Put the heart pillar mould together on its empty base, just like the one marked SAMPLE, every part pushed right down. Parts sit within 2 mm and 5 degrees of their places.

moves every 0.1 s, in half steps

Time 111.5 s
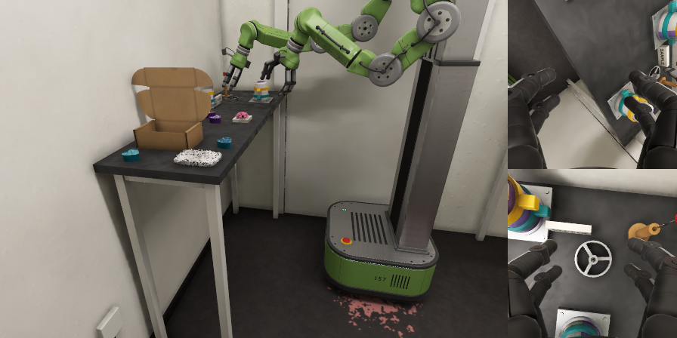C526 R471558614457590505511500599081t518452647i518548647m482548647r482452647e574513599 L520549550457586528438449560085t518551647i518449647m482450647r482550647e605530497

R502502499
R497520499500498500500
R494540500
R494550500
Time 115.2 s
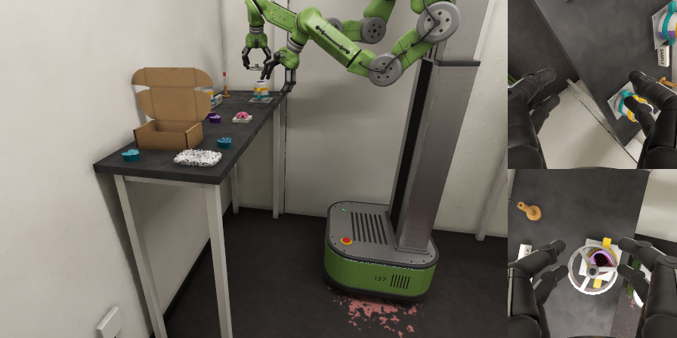C526 R505536607501590543600501495059t518462647i518538647m482539647r482461647e577503586 L520548550457586528438449560085t518551647i518449647m482450647r482550647e605530497

R542554492501544497500
R521554498501530497500m500490498r500510498
R508538499499516498500
R504518500
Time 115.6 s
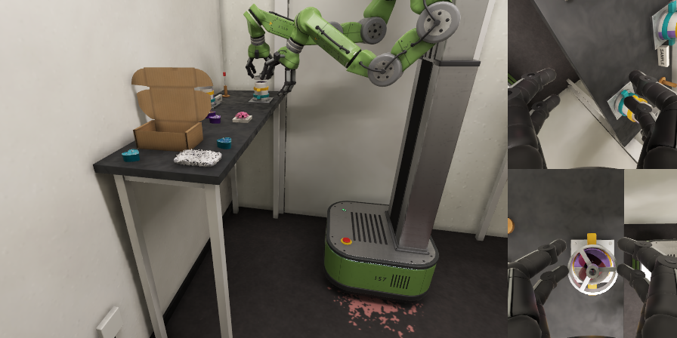C526 R509546607510590543597500477059t518462647i518538647m482539647r482461646e578506586 L520549550457586528438449560085t518551647i518449647m482450647r482550647e605530497

hold
R504498499500500500500m500489499r500511499
R502498499
hold
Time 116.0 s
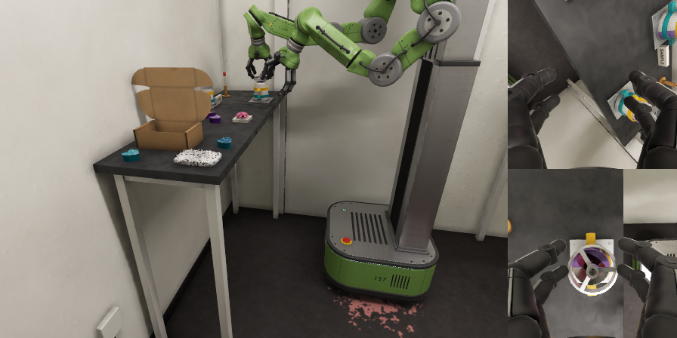C526 R509546607510590543597500477059t518462647i518538647m482539646r482461646e578507586 L520548550457586528438449560085t518551647i518449647m482450647r482550647e605530497

Rm500488499
R500504500r500512498
R500510500m500488498
R500512500r500513498e496504501
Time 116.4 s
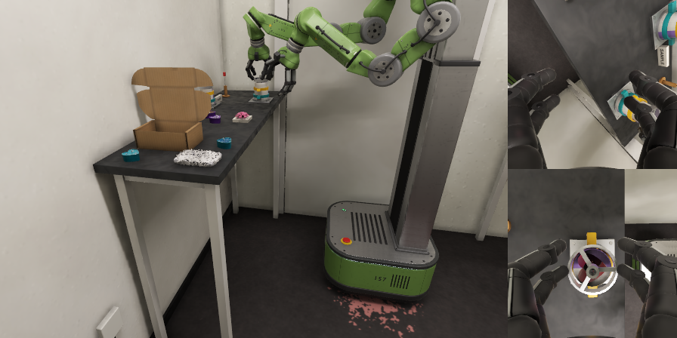C526 R509548607511590543597499477059t518462647i518538647m482539647r482461646e577507586 L520548550457586528438449560085t518551647i518449647m482450647r482550647e605530497

R500512500m500487498e496502501
R500514500e498504501
R502514499e500506500
R502510499m500486498r500513498
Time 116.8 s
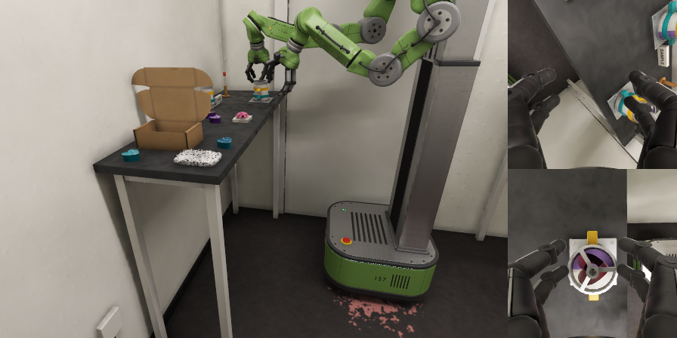C526 R508551607511590543597500477059t518462647i518538647m482539646r482461646e578508586 L520548550457586528438449560085t518551647i518449647m482450647r482550647e605530497

R503506501r500514498
R503504501
Rm500485498
Rr500514499
hold
Rt500497500i500503500m500488499r500511499
R503502501t500491500i500509500m500494500r500505500
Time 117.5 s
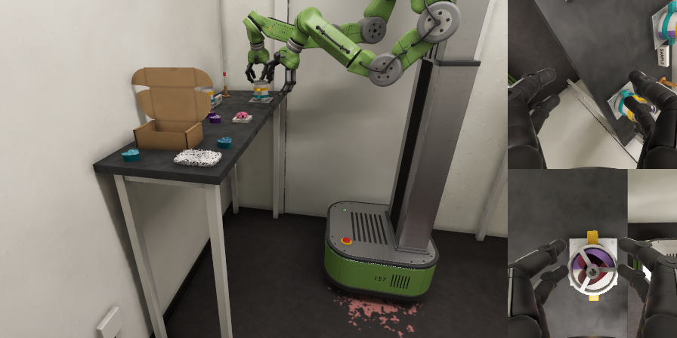C526 R508551607510590543597500477061t518462647i518538647m482539646r482461646e578509586 L520548550457586528438449560085t518551647i518449647m482450647r482550647e605530497

R503500501t500489500i500511500m500499501r500500501
Rm500500501r500499501
Rm500501500r500497500
Rm500503500r500496500
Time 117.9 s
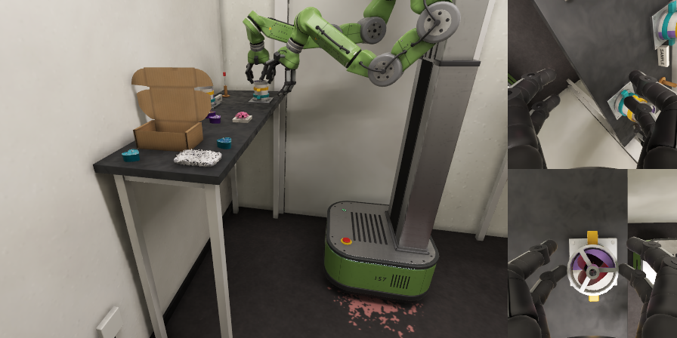C526 R508551607511590543597500477081t518451647i518548647m482541647r482459647e578509586 L520549550457586528438449560085t518551647i518449647m482450647r482550647e605530497

Rm500504500r500494500
Rm500506500r500494500
Rm500506500
R502498499
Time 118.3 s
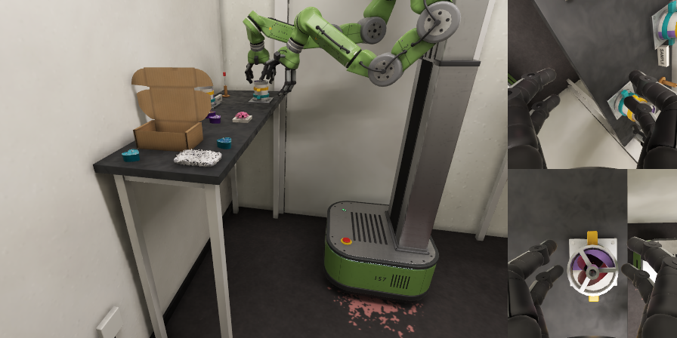C526 R508551607510590543597500477082t518451647i518549647m482547647r482453647e578509586 L520548550457586528438449560085t518551647i518449647m482450647r482550647e605530497

Rr500498500
hold
hold
R502486499t500507500i500494500m500496500r500505500
R502470499501502502500t500512500i500489500m500490500r500510500
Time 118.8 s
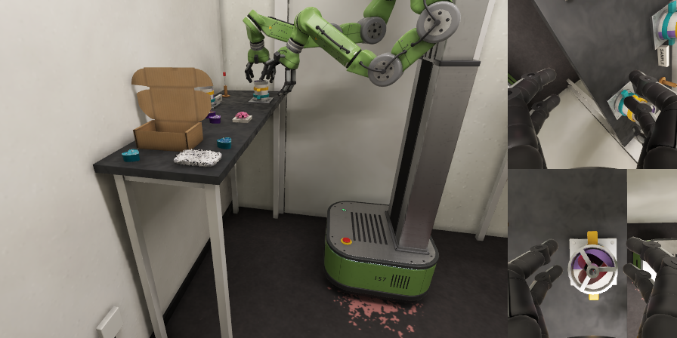C526 R508549607510590543597500477075t518455647i518546647m482547647r482454647e578508586 L520548550457586528438449560085t518551647i518449647m482450647r482550647e605530497

R503446501498512512500t500511500i500488500m500489500r500511500e503468503 Le498502501
R501426502493524525500t500509500i500488500m500489500r500511500
R499412507483534543500t500510500i500488500m500488500r500512500
R493408514474542560500t500512500i500488500m500488500r500512500
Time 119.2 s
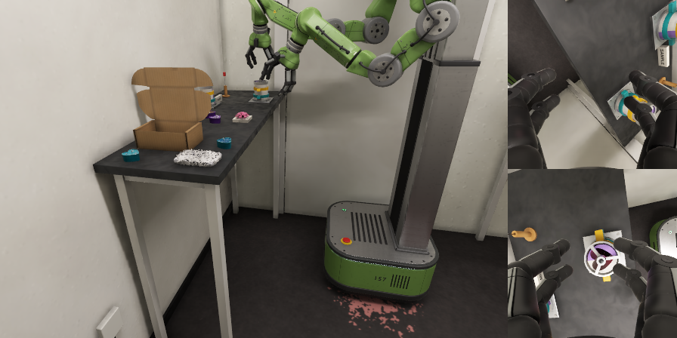C526 R507534607496594534589519458046t518469647i518531647m482532647r482468647e581504587 L520549550457586528438449560085t518551647i518449647m482450647r482550647e605530497

R480418525467546567500t500502499i500498499m500497499r500502499e530514533 Le498502501
R464438534462548567500t500507498i500490498m500490497r500510497e517528538 Le498500501
R445464546463554562500t500503500i500498500m500496500r500504500
R427486555463560552500t500504501i500496501m500496501r500504501
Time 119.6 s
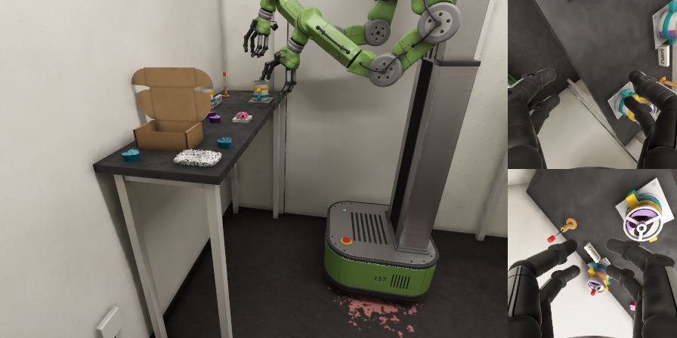C526 R499523613465592519557537427032t518476646i518524646m482524646r482476646e584510595 L520549550457586528438449560085t518551647i518449647m482450647r482550647e605531497

R411494562465572531500t500503499i500495499m500495499r500505499
R404500567466578512500t500511497i500483495m500483495r500517495
R407500563471576497500t500500501i500501500m500500501r500500501
R415504558473568491500t500497502m500505502r500495502
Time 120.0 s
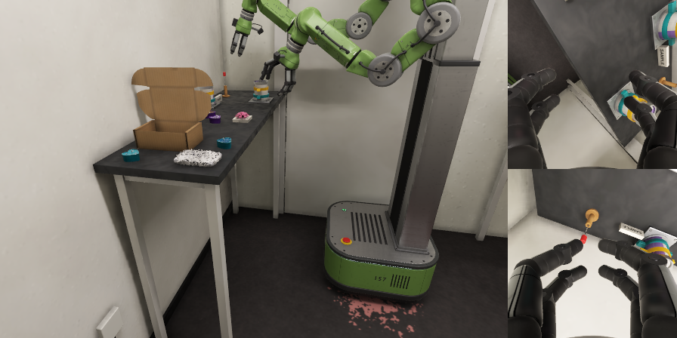C526 R477523628466593517501518402021t518480646i518517645m482517646r482483646e568504603 L520549550457586527438449560085t518551647i518449647m482450647r482550647e605530497

R426514551474560495500
R437536542477552501500t500498500i500503501
R454548531481540506500
R474542517488524509500
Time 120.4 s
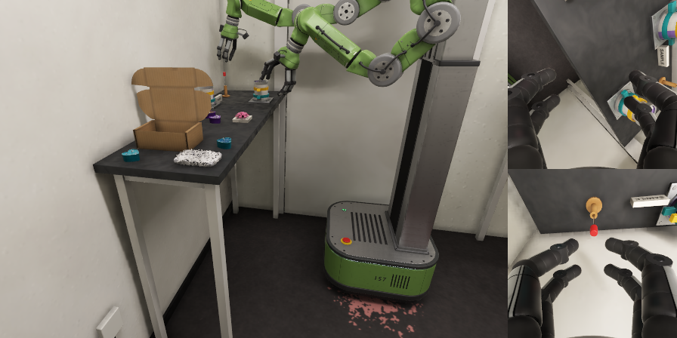C526 R465531636472595512467502406030t518477647i518523646m482523647r482477647e556489609 L520549551457586527438449560085t518551647i518449647m482450647r482550647e605530497

R491528504494512507500
R499512498
hold
hold
hold
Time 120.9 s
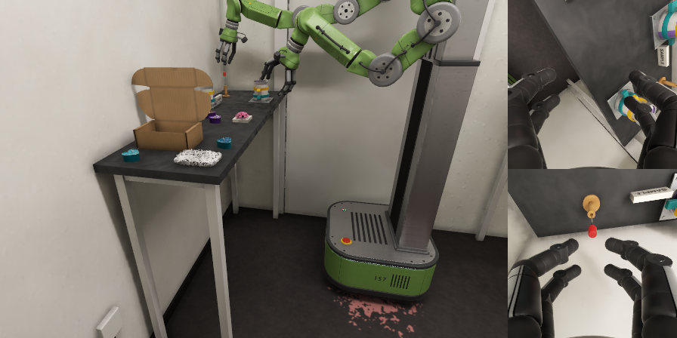C526 R464533636470595511464500407030t518477647i518523646m482523647r482477647e556490610 L520548550457586528438449560085t518551647i518449647m482450647r482550647e605530497

R494512502501500502500
R487524505
R489536504
R493542503
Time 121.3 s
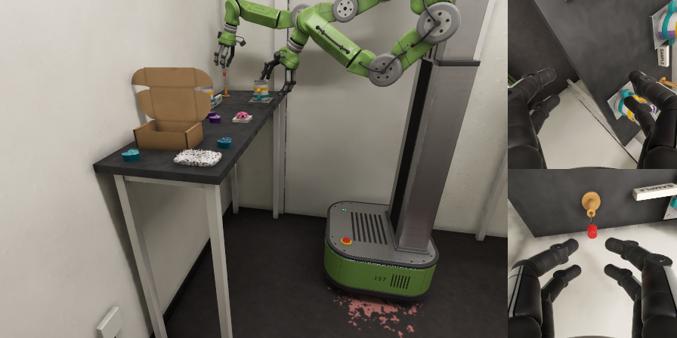C526 R461538637470595512464500407030t518477647i518523646m482523647r482477647e555489610 L520548550457586527438449560085t518551647i518449647m482450647r482550647e605530497

R494542502
R493532503
R494520502
R498512501
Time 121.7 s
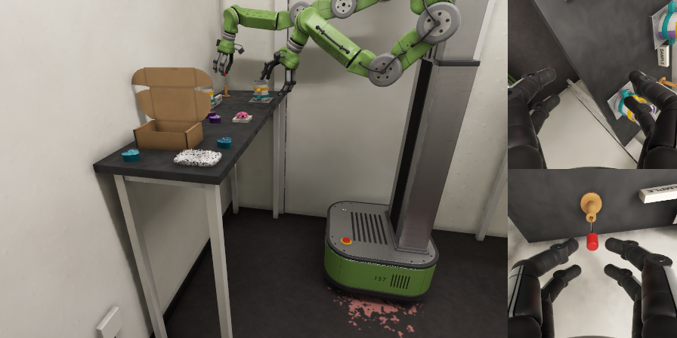C526 R459546638470595512464500407030t518477647i518523646m482523647r482477647e553486611 L520548550457586527438449560085t518551647i518449647m482450647r482550647e605530497

R502504499
hold
hold
hold
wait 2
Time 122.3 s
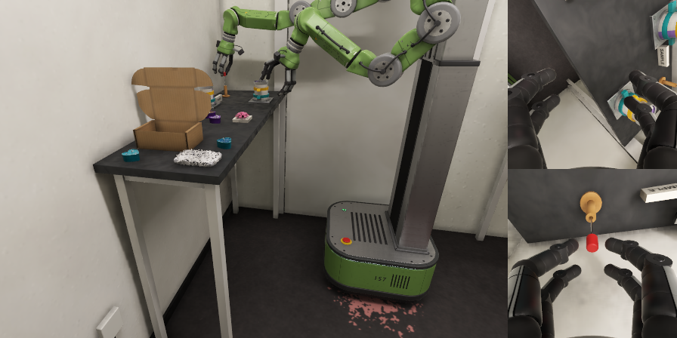C526 R459546638469594512464500407030t518477647i518523646m482523647r482477647e553486611 L520548550457586528438449560085t518551647i518449647m482450647r482550647e605530497

R506498498
hold
hold
hold
R506498500t500503500i500498500m500497500r500503500
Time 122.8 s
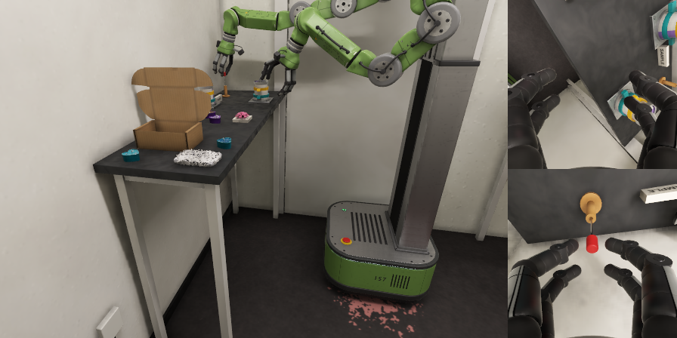C526 R459546638469594512464500407030t518477647i518523646m482523647r482477647e553486611 L520548550457586528438449560085t518551647i518449647m482450647r482550647e605530497

Rt500505500i500495500m500495500r500505500
Rt500505500m500495500r500505500
Rt500505500i500495500m500495500r500505500
Rt500505500i500495500m500495500r500505500
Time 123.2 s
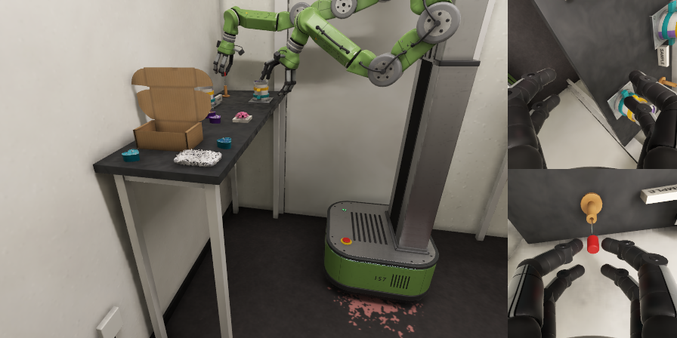C526 R459546638469594512464500407019t518483647i518518646m482517647r482482647e554487611 L520548550457586528438449560085t518551647i518449647m482450647r482550647e605530497

Rt500505500i500495500m500495500r500505500
Rt500505500i500495500m500495500r500505500
Rt500505500i500495500m500495500r500505500
Rt500500499i500500499m500495500r500505500
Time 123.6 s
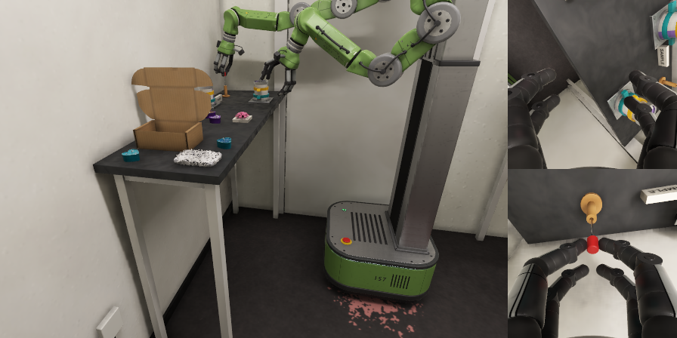C526 R459546638469594512464500407011t518488647i518514647m482512647r482488647e554487611 L520548550457586528438449560085t518551647i518449647m482450647r482550647e605530497

Rm500494500r500506500
Rm500494500r500506500
Rt500504499i500495499m500496498r500504498
Rt500509497i500488496m500490494r500510494
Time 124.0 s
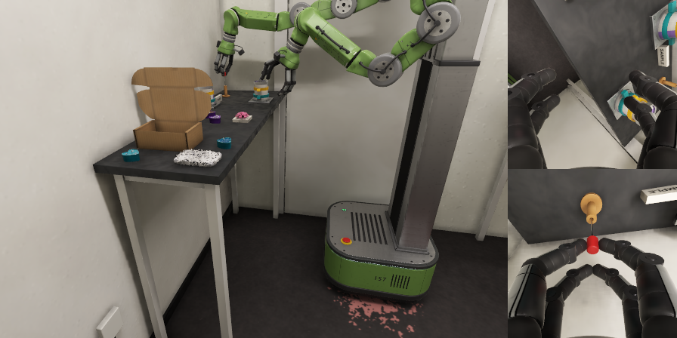C526 R459547638469594512464500407011t518488646i518514646m482506647r482493647e554487611 L520549550457586527438449560085t518551647i518449647m482450647r482550647e605530497

Rt500513494i500481492m500484490r500516490
R504494499t500514494i500480491m500483490r500517490
R504486499m500484491r500516491
R504474499
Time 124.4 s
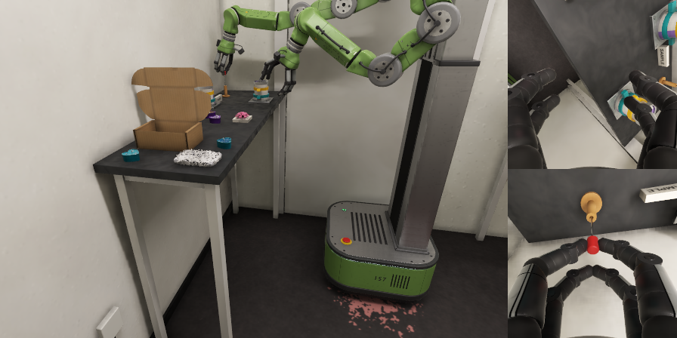C526 R459545638469594512464500407008t518489646i518513646m482505645r482495645e554487611 L520549550457586527438449560085t518551647i518449647m482450647r482550647e605530497

R504456499
R506442498
R506430500
R506426498500498500500
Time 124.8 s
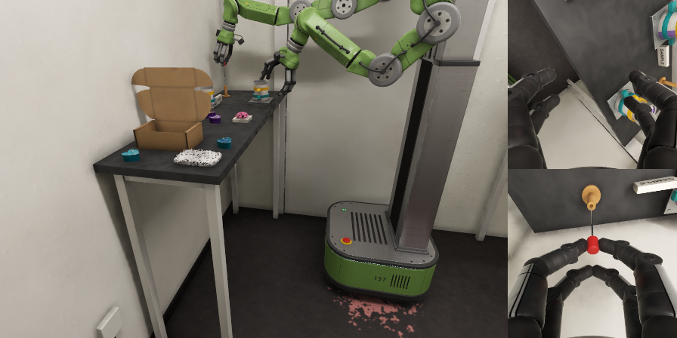C526 R460533638469594512464500407008t518489646i518513646m482505645r482495645e554484611 L520548550457586528438449560085t518551647i518449647m482450647r482550647e605530497

R506414498
R510408494500498500500
R524402484500496500500
R538406472500494500500
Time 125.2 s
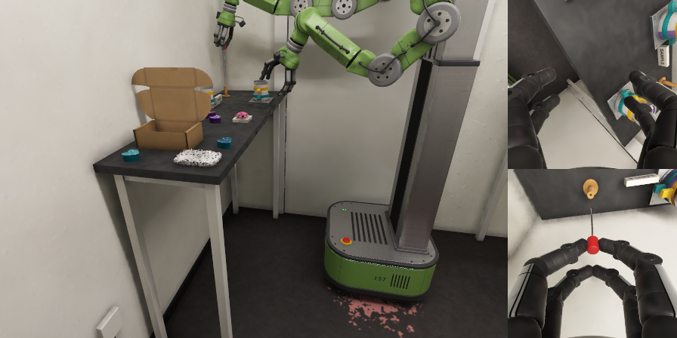C526 R463513636468594511467500406008t518489646i518513646m482505645r482495645e553479611 L520549551457586527438449560085t518551647i518449647m482450647r482550647e605530497

R558430457
R576462443499496498500
R590488434499494498500
R593498430499494498500
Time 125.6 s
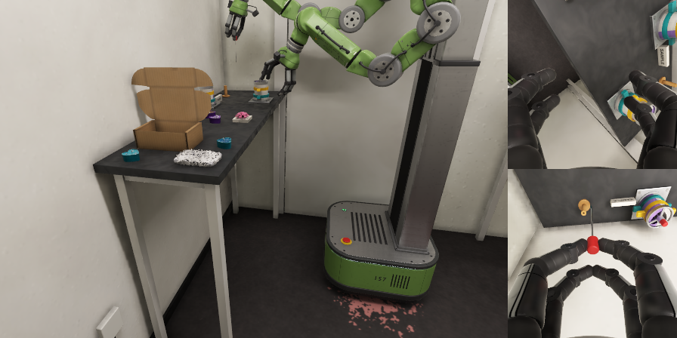C526 R478506624466594510470499405008t518489646i518513646m482505645r482495645e561488606 L520549550457586528438449560085t518551647i518449647m482450647r482550647e605530497

R595502430499494496500e563536464 Le498502501
R592502429499494496500
R591510431499494496500
R586522435499494496500
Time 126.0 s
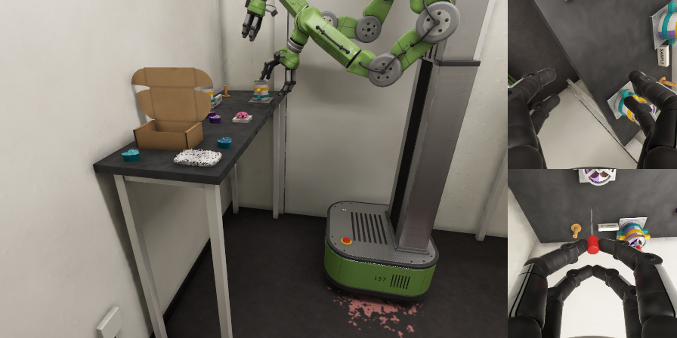C526 R495507612466594508474499404008t518489646i518513646m482505645r482495645e576497598 L520548550457586528438449560085t518551647i518449647m482450647r482550647e605530497

R565540452
R542554470500498496500
R520554486500498496500
R507540495
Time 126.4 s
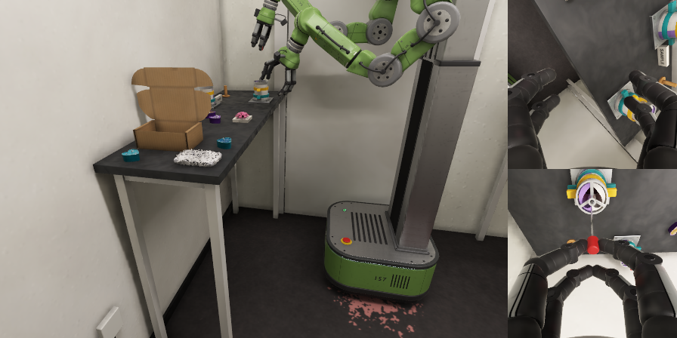C526 R505517605467594508476499403008t518489646i518513646m482505645r482495645e585506594 L520548550457586528438449560085t518551647i518449647m482450647r482550647e605531497

R502520499
R502506499
hold
hold
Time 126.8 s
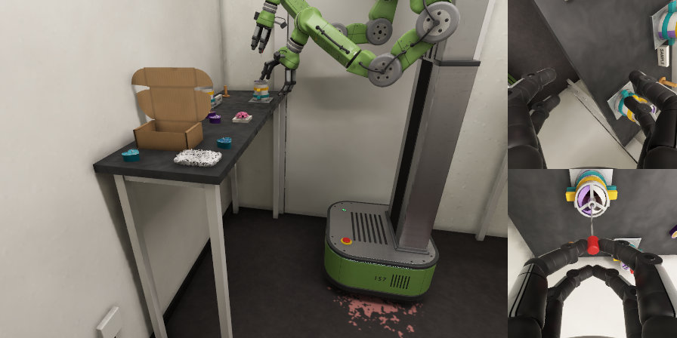C526 R505519605467594507476499403008t518489646i518513646m482505645r482495645e586507594 L520548550457586528438449560085t518551647i518449647m482450647r482550647e605531497

hold
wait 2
R500498500
hold
Re527466498
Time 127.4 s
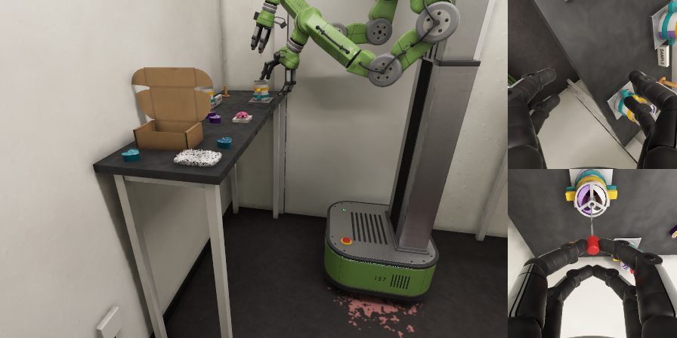C526 R505519605467594507476499403008t518489646i518513646m482505645r482495645e585507594 L520548550457586528438449560085t518551647i518449647m482450647r482550647e605531497

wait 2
R500506500
R498514501499500503500
R500520500e503516503
R502522499e509512501
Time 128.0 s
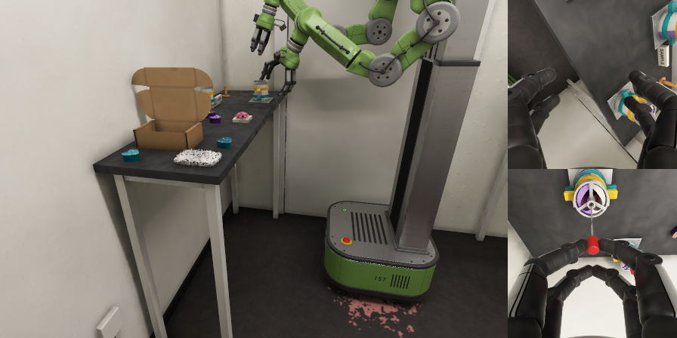C526 R504521605467594507476499403008t518489646i518513646m482505645r482495645e586510594 L520548550457586528438449560085t518551647i518449647m482450647r482550647e605530497

R502532499e513516499
R502542499e509528501 Le498500501
R502546499
R502546499
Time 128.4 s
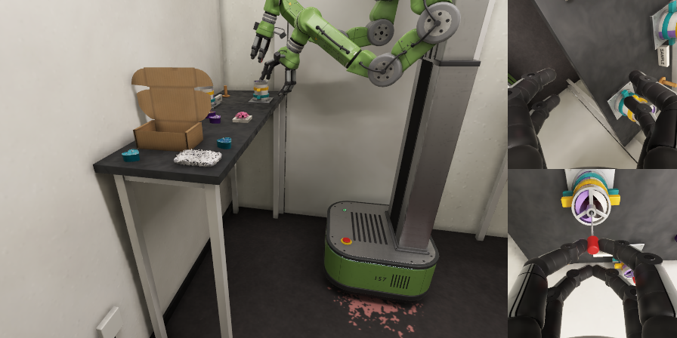C526 R504530605467594507476499403008t518489646i518513646m482505645r482495645e588515594 L520549550457586528438449560085t518551647i518449647m482450647r482550647e605530497

R502548499
R503548501
R504544500
R504538499
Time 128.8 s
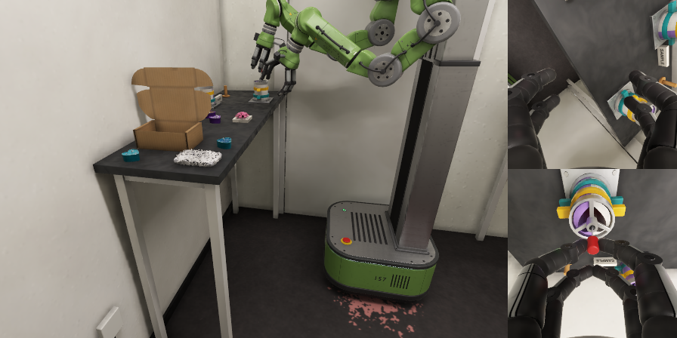C526 R504540605467594507476499403008t518489646i518513646m482505645r482495645e591521594 L520548550457586528438449560085t518551647i518449647m482450647r482550647e605530497

R502528499
R502520499
R502514499
R502512499
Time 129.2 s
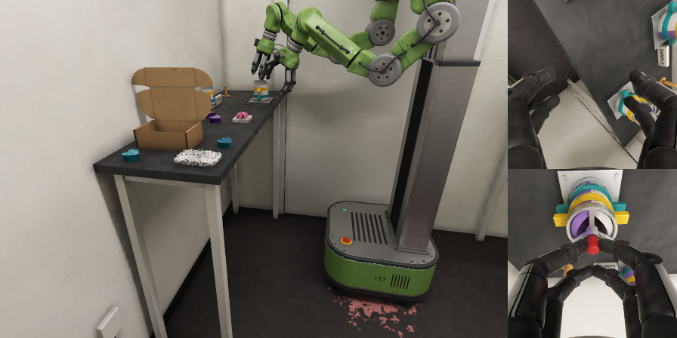C526 R504545605466594507476499403008t518489646i518513646m482505645r482495645e592524594 L520548550457586528438449560085t518551647i518449647m482450647r482550647e605530497

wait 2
R502500499t500509496i500485494m500488494r500512494
R502498499t500503499i500495498m500496498r500504498
Rt500499500i500501500m500501500r500499500
Rt500499500i500501500m500501500r500499500
R502498499t500498500i500502500m500501500r500499500
Rt500498500i500502500m500502500r500498500
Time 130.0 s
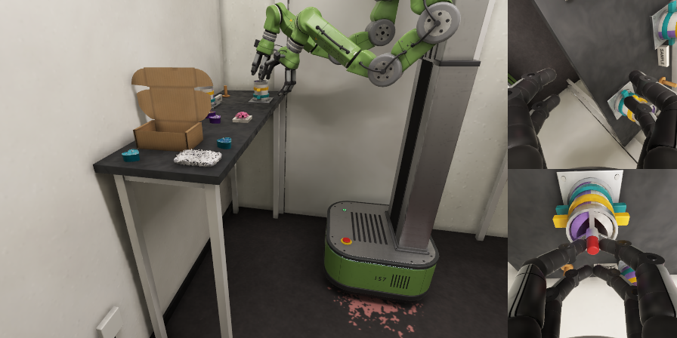C526 R504545605467594507476499403014t518486646i518516646m482508646r482492646e592524594 L520548550457586528438449560085t518551647i518449647m482450647r482550647e605530497

Rt500495500i500505500m500507500r500493500
Rt500492500i500508500m500513501r500487501
Ri500506500m500512501r500488501
Ri500503500m500508501r500492501
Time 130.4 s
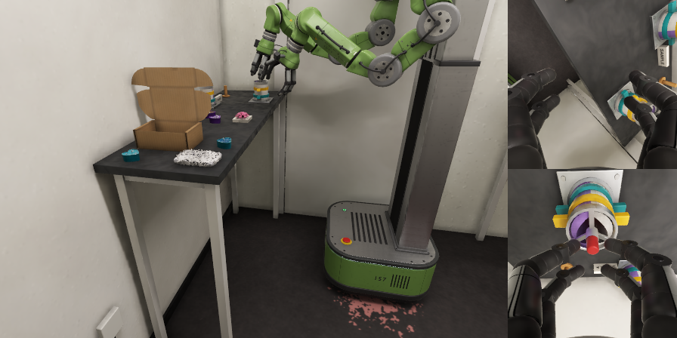C526 R504545605466594507476499403028t518478646i518522646m482519646r482480646e592524594 L520548550457586528438449560085t518551647i518449647m482450647r482550647e605530497

Rm500504500r500496500
hold
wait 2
R502488499
R503474501
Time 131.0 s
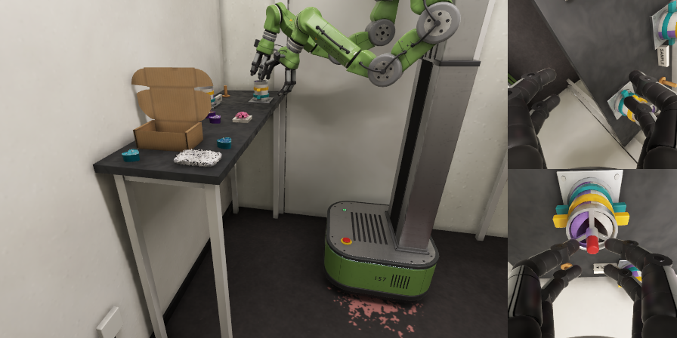C526 R504545604466594507476499403029t518478646i518523646m482522646r482478646e592524594 L520549550457586528438449560085t518551647i518449647m482450647r482550647e605530497

R503454501498500501500
R503438501497500503500
R503424501499500509500
R506416504499498513500
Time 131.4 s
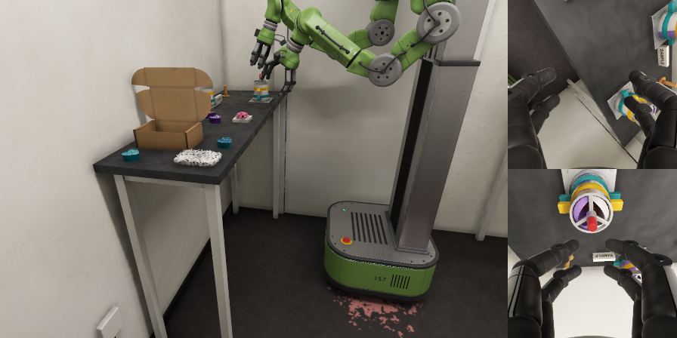C526 R504533605463593506476497403029t518478646i518523646m482522646r482478646e590519594 L520549550457586528438449560085t518551647i518449647m482450647r482550647e605530497

R508408510499498513500
R514408518500500511500
R521434537500500500500e504446516 Le498502501
R530466553502500488500
